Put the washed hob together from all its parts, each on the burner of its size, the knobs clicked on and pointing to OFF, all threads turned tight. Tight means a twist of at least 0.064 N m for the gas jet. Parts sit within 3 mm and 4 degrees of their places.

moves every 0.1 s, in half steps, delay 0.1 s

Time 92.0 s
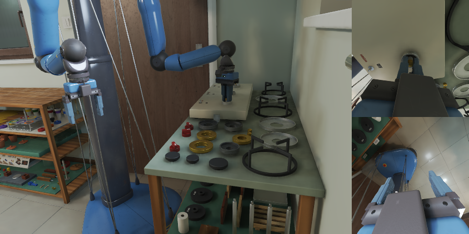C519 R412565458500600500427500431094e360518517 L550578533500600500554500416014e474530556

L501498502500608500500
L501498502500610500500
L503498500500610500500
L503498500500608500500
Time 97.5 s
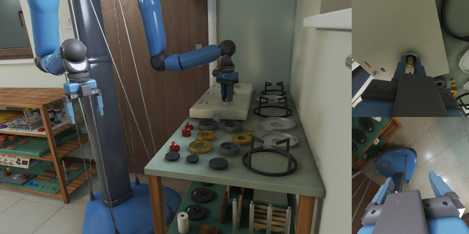C519 R413565458500600500427500431094e360518517 L550578533500600501565501424024e475530555

L500498500499392498500
L500500500499392498500
L500500500500392500500
L500500500500392500500
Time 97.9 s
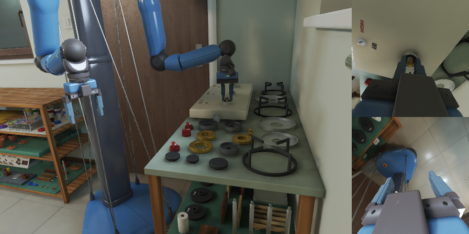C519 R413565458500600500427500431094e360518517 L550578533500600500600500497024e474530556

L500500500500392500500
L500500500500396500500
L500498500500406500500
L500498500500424500500
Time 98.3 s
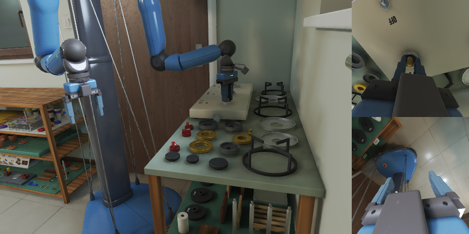C519 R413565458500600500427500431094e360518517 L550578533500600500566500575024e475530556

L500500500500458500500
hold
hold
L500500500500500500500
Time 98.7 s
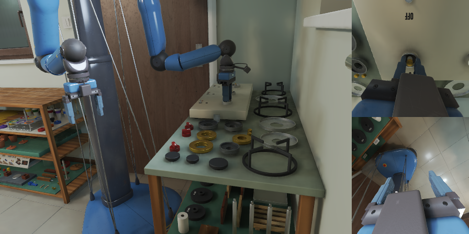C519 R413565458500600500427500431094e360518517 L551578533500600500550500586024e475530556

hold
L500498500500500500475
hold
hold
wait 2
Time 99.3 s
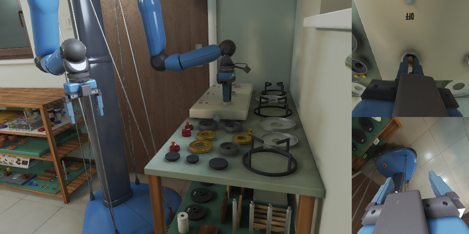C519 R412565458500600500427500432094e360518517 L550578533500600500550500586015e475530555

hold
L501500502500504500500
L501500502500518500500
L501500502500538500500
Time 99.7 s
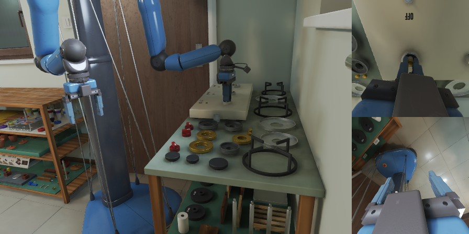C519 R412565458500600500427500432094e360518517 L550578533500600500556500583015e475530555

L501500502500568500500
L501500502500594500500
L501500502500606500500
L501500502500610500500
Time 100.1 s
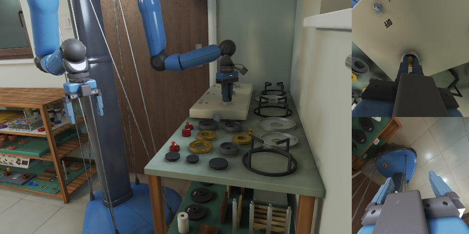C519 R412565458500600500427500432094e360518517 L550578533500600500590500543015e475530555

L501500502500608500500
L501500502500608500500
L501500502500608500500
L501500502500610500500
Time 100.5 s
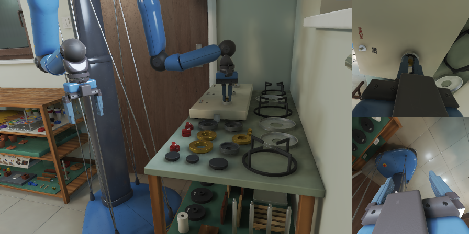C519 R412565458500600500427500431094e360518517 L550578533500600500589500454015e475530555

L501500502500608500500
L501500502500608500500
L501500502500608500500
L501500502500608500500
